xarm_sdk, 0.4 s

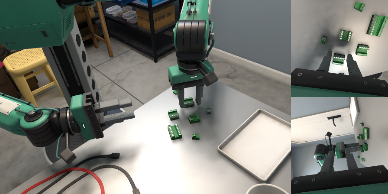R 552 423 112, -19 98 1, -1 0 -100, 29. L 446 585 24, -1 -1 -100, 17 -99 1, 39. Camera 939 515 473, -76 -9 -64, -2 99 -12
right.set_servo_cartesian([551.9, 423.3, 111.9, -89.7, 0.4, 10.9])
right.set_gripper_position(226)
left.set_servo_cartesian([446.3, 584.8, 24.4, 179.7, 0.6, 9.8])
left.set_gripper_position(301)

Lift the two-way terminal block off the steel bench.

right.set_servo_cartesian([551.6, 423.4, 112.1, -89.7, 0.4, 10.9])
left.set_servo_cartesian([449.2, 596.8, 51.9, 180.0, 0.5, 45.9])
